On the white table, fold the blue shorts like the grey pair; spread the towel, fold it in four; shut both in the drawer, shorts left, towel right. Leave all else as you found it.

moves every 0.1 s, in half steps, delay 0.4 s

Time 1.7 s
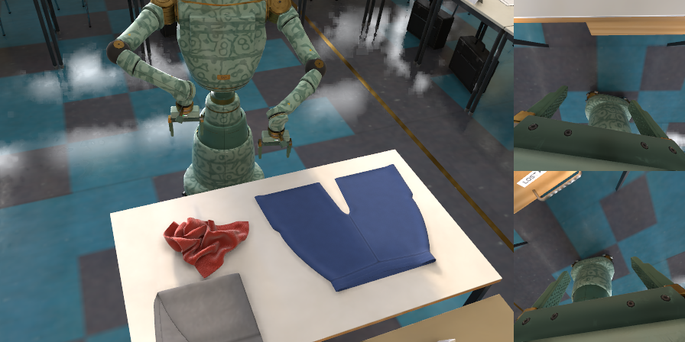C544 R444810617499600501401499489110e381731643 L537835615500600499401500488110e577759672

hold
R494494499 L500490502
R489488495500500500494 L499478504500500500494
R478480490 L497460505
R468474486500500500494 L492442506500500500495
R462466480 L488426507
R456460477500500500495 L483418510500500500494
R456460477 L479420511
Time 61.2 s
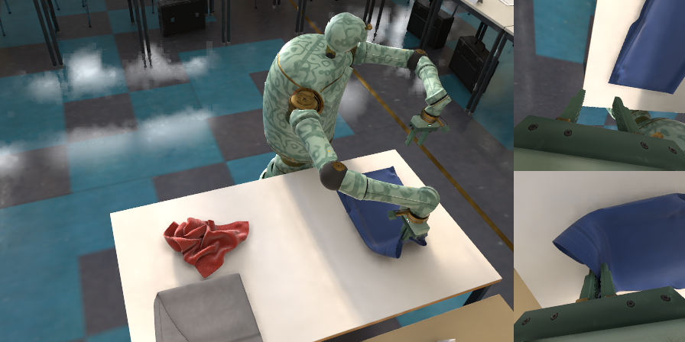C544 R644813494497599510468490594007e576750503 L678802604483598494407482467051e684750680

R484476541491500497500
R484478543493500498500
R486482540493500498500
R486486536493500498500
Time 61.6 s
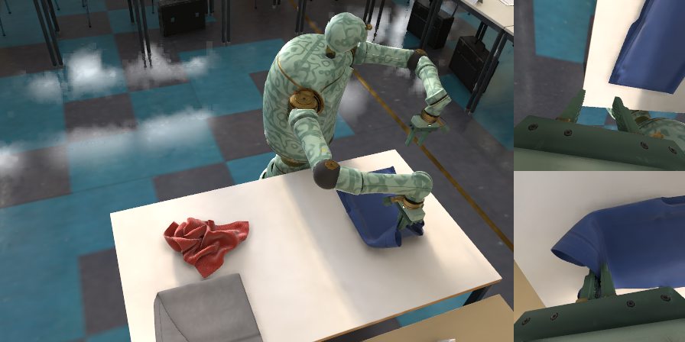C544 R641808502499600504468496595007e570747501 L678802604483598494407482468051e684750680

R490490528496500499500
R492492521497500499500
hold
hold
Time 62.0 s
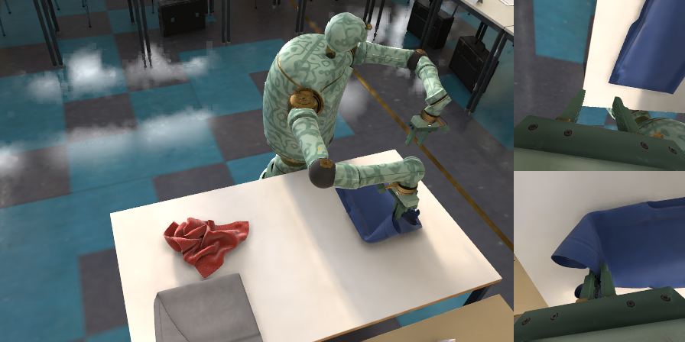C544 R638804510501600497468503595007e567745501 L678802604483598494407482467051e684750680

hold
hold
hold
hold
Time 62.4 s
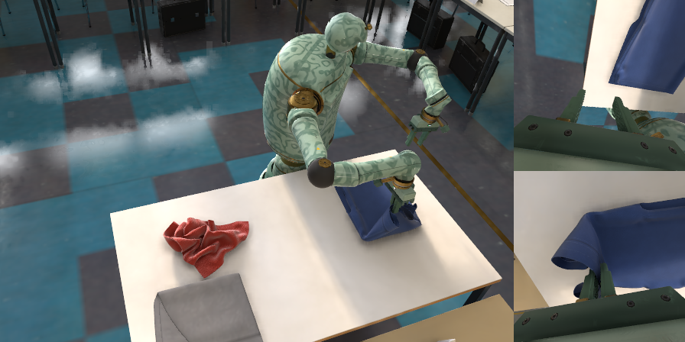C544 R637803514502600495468505594007e566745500 L677802604483598494407482468051e684750680

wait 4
B499501500
B494506500
R499498503 B487514500
R498496507498500501500 B479522500
B472528500
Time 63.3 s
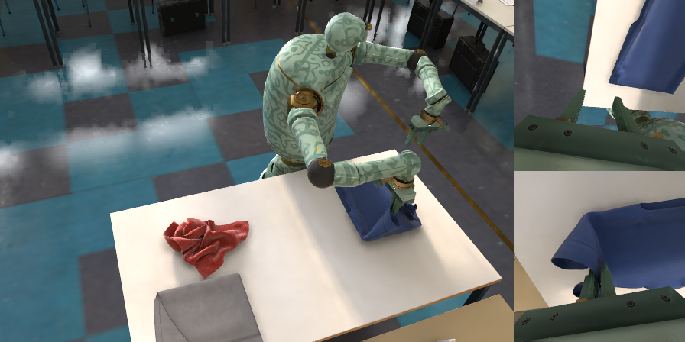C544 R637803514502600496468505594007e566745500 L677802604483598494407482467051e684750680

L499498503 B467534500
B463538499
B461540499
B462539500
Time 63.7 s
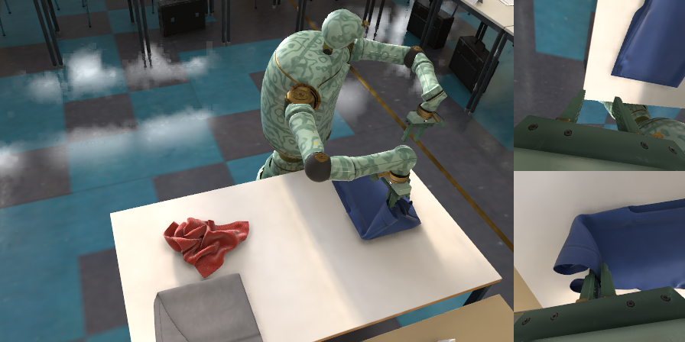C544 R634803523501600495467505594007e564745507 L675802613483598494407482467051e682750687

B464537500
B467533500
B472528500
B479521500
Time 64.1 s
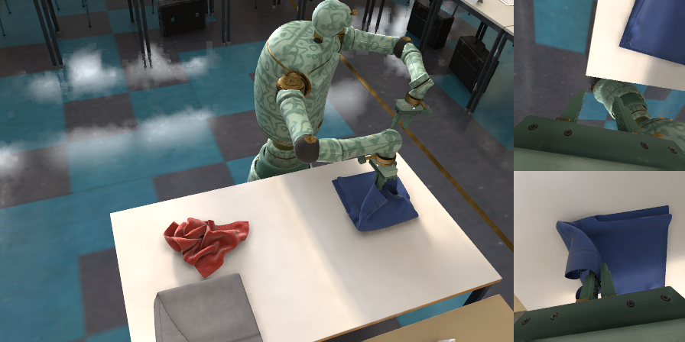C544 R627803544501600495468505594007e557745528 L667802634483598494407482468051e675750707

B487513500
hold
hold
hold
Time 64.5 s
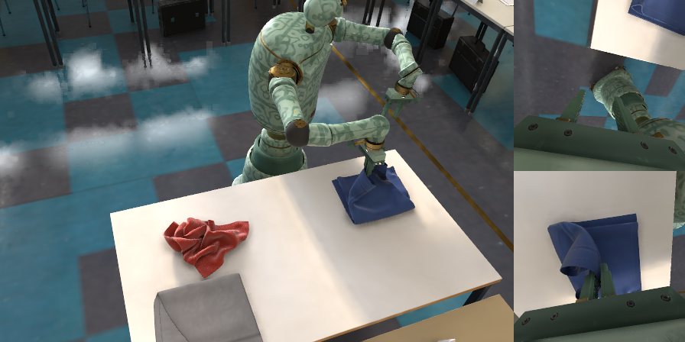C544 R621803561501600495468505594007e550745546 L661802652483598494407482468051e669750725

hold
hold
hold
hold
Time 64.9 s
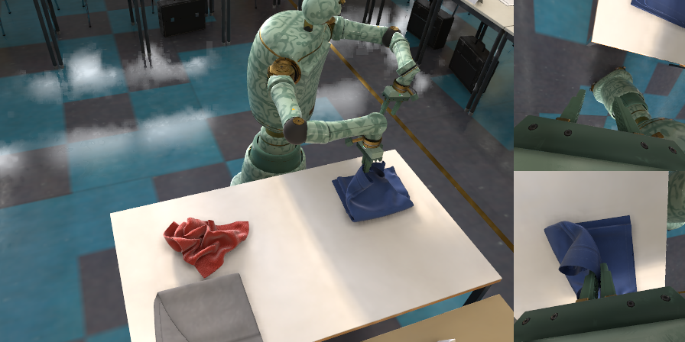C544 R620803564501600495468505594007e549745550 L660802654483598494407482468051e667750730

hold
hold
hold
hold
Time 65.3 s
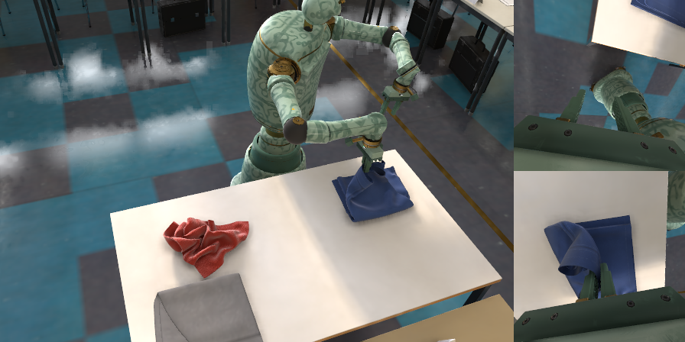C544 R620803564501600495468505594007e549745550 L660802654483598494407482468051e667750730

R497500505497500499500
R495500512493500498500
R493502519488500495500
R491504526486500494500
R490508528483500493500
R490510533481500493500
